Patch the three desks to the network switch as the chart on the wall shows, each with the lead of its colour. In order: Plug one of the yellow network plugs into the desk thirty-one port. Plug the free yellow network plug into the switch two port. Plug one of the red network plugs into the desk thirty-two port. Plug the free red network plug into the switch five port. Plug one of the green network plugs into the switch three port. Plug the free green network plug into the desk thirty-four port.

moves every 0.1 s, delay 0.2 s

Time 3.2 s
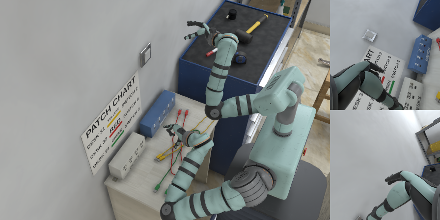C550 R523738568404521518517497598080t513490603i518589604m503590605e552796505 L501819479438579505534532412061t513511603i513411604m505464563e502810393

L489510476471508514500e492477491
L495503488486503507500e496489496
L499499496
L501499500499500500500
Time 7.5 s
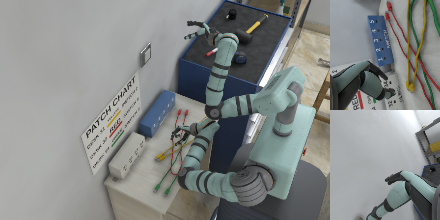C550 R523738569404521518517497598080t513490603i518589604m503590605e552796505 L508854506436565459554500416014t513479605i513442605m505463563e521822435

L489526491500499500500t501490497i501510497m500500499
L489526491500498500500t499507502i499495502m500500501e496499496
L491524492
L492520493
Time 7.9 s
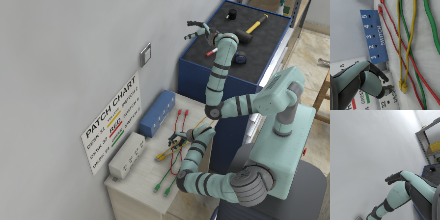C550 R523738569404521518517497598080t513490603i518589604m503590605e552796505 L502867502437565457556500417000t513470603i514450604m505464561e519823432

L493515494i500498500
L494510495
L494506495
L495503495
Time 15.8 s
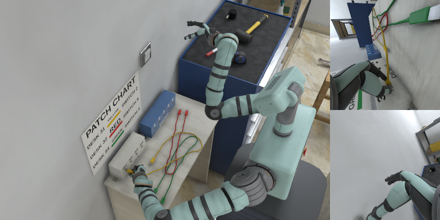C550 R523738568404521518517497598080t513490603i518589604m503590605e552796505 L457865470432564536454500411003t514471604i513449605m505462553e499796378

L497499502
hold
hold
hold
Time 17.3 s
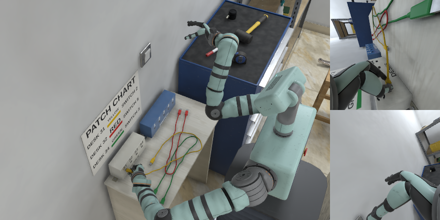C550 R524738568404521518517497598080t513490603i518589604m503590605e553796505 L456865471433565536453501412001t515469603i513449605m505462553e499797379

L493499503
hold
Lt503469483i507534480
hold
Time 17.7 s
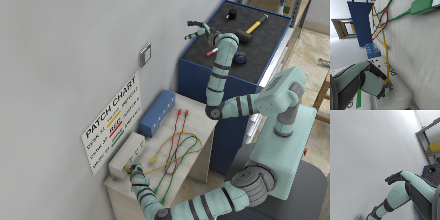C550 R523738568404521518517497598080t513490603i518589604m503590605e553796505 L455865471433565536453501412001t515469603i514449605m505462553e499797380

hold
L496499502
L499499501
L502499500
L503498500
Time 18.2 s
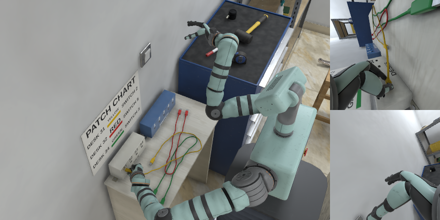C550 R523738568404521518517497598080t513490603i518589604m503590605e553796505 L455865471432564536453500412001t515469603i513449605m505462553e499797380

L503498500
hold
hold
hold
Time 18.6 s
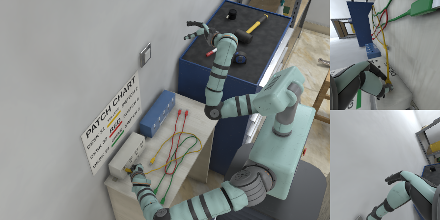C550 R523738568404521518517497598080t513490603i518589604m503590605e552796505 L455865471432564536454500411002t514470604i513449605m505462553e499796379

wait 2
Lt502483493i504518493
Lt501500500i500501500
Lt500501500i499499500
Lt499501500
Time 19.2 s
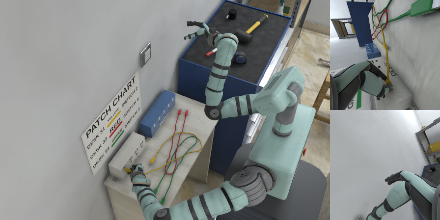C550 R523738568404521518517497598080t513490603i518589604m503590605e552796505 L455865471432564536454500411002t515470604i517449606m505462553e499796379

Lt500501499i499498499
Lt500502499i499498499
Lt500508500i499493500m500501504
Lt499507501i499494500m500500505
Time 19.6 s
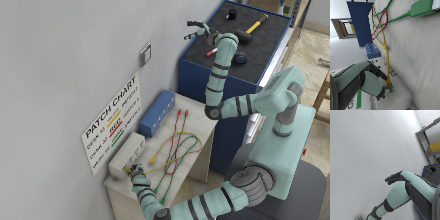C550 R523738568404521518517497598080t513490603i518589604m503590605e552796505 L455865471432564536454500411006t514473604i514446605m505462553e499796379

Li500497500m500500505
Lm500500505
Lt499501500i500501500m500500504
Lm500501504
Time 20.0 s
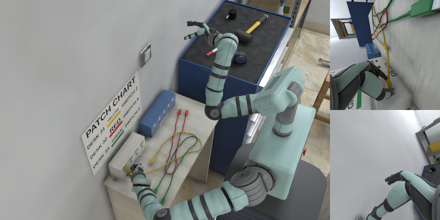C550 R523738568404521518517497598080t513490603i518589604m503590605e552796505 L455865471432564536454500411016t513480604i513441605m505463558e499796379

L503493500m500500502
L507484498
L511479499500496500500
L512480502500490500500e489460513
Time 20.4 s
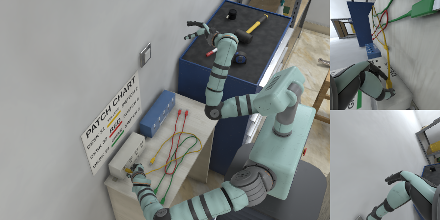C550 R523738568404521518517497598080t513490603i518589604m503590605e552796505 L456863471432564536454500411015t513480604i513441605m506463562e498793378

L512483504500485499500
L512486506500482499500
L512489508499481500500
L513492510499482500500
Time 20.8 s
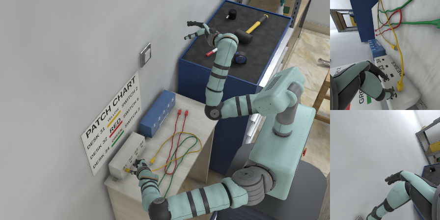C550 R523738568404521518517497598080t513490603i518589604m503590605e552796505 L461856471427564524470501405016t513480604i513441605m506463562e495778385

L513494513499482500500
L512496514499482500500
L512498515500482500500e499510530
L513499515500482500500e500511532
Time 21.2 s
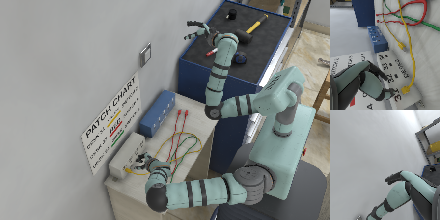C550 R523738568404521518517497598080t513490603i518589604m503590605e552796505 L465853475424565502498500400016t513480604i513441605m506463562e493777396

L512499515500482501500
L512499516500482501500
L511500515500482500500
L511502514500482500500
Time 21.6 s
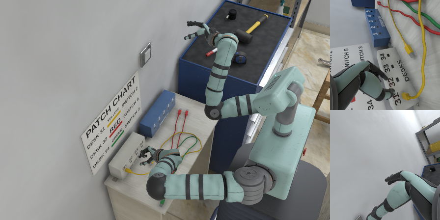C550 R523738568404521518517497598080t513490603i518589604m503590605e552796505 L470853480426565481525501403016t513480604i513441605m506463562e494783408

L511503514500482500500e510519533
L510504514500482500500e512518533
L509505513500482500500e514519531
L509506513500482501500
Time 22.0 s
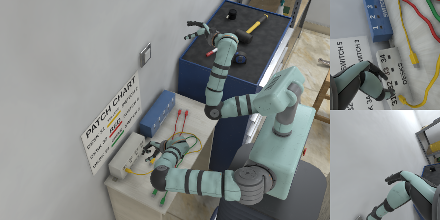C550 R523738568404521518517497598080t513490603i518589604m503590605e552796505 L474855486435565461551500414016t513480604i513441605m506463562e498791422

L509507512500482501500
L509508511500482500500
L507508510500484500500
L506508508500485500500
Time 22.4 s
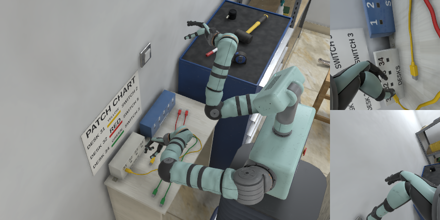C550 R523738569404521518517497598080t513490603i518589604m503590605e552796505 L479859492450565442575500434016t513480604i513441605m506463562e506799434

L506506507500488500500
L505505505500490501500
L505504504501492501500
L505504504501495500500
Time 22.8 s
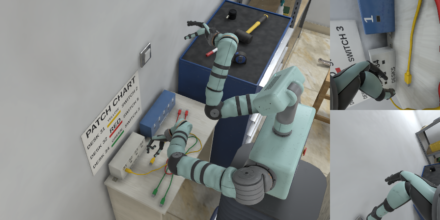C550 R523738569404521518517497598080t513490603i518589604m503590605e552796505 L481863495462564434586499449016t513480604i513441605m506463562e514804444

L503503502500498500500
L502500500
hold
hold
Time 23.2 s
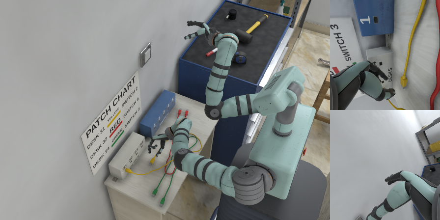C550 R523738569404521518517497598080t513490603i518589604m503590605e552796505 L483865496466564431590500455016t513480604i513441605m506463562e518806447

hold
hold
L500508498500499500500
L499518496
L500519497501499501500
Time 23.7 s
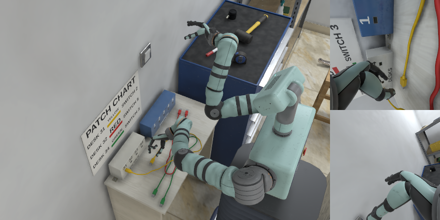C550 R523738569404521518517497598080t513490603i518589604m503590605e552796505 L482867496467564431590500456016t513480604i513441605m506463562e519806447

L500517498
L501512499500500500500
L501507499
hold
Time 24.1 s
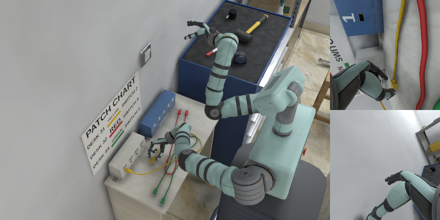C550 R523738569404521518517497598080t513490603i518589604m503590605e552796505 L482875495467564431590500457016t513480604i513441605m506463562e524810450

hold
hold
hold
L501499498
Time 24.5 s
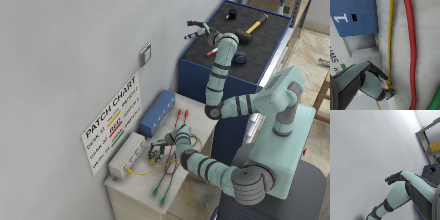C550 R523738569404521518517497598080t513490603i518589604m503590605e552796505 L482876495467564431590500457016t513480604i513441605m506463562e524811450

hold
L501498499
hold
Lt500498500i500502500
Lt500496500i500504500
Lt500496500i500504500
Lt500496500i500504500
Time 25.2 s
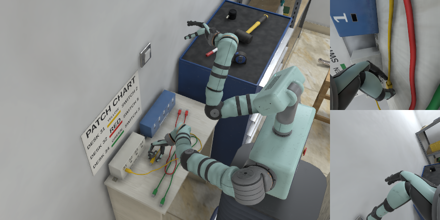C550 R523738569404521518517497598080t513490603i518589604m503590605e552796505 L482876495467564431590500457014t513479604i513442605m506463562e524811450

Lt500497500i500504500
Lt500497500i500504500
Lt500497500i500505500
Lt500496500i501505500
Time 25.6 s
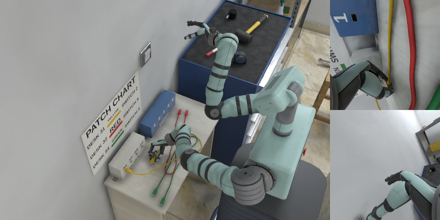C550 R523738569404521518517497598080t513490603i518589604m503590605e552796505 L482876495467564431590500457007t513475604i513447605m506463562e524811450

Lt500499499i500502499
Lt500494498i501506497m500500499
Lt501490497i502510496m500500497
Lt501488496i502511496
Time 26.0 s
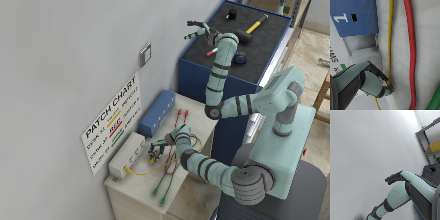C550 R523738569404521518517497598080t513490603i518589604m503590605e552796505 L482876495467564431590500457006t513474604i513449605m506463562e524811450

Lt501489497m500500497
Li501510497m500500497
hold
Lm500500497
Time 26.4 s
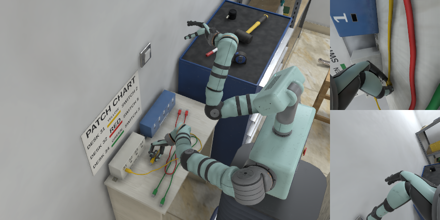C550 R523738569404521518517497598080t513490603i518589604m503590605e552796505 L482876495467564431590500457004t513473604i514450605m506463559e524811450

hold
L501497499
L502488499500503500500m500500498e488492495
L503478500500507500500
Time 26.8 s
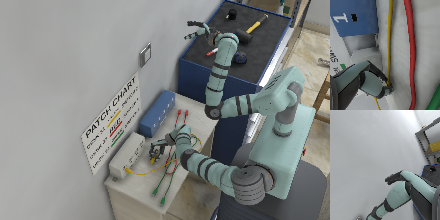C550 R523738569404521518517497598080t513490603i518589604m503590605e552796505 L482875496466564431590500456004t513473604i513450605m506463555e524811450

L506476503500512499500
L509479507500516499500
L512484512500518500500
L515490514500518500500
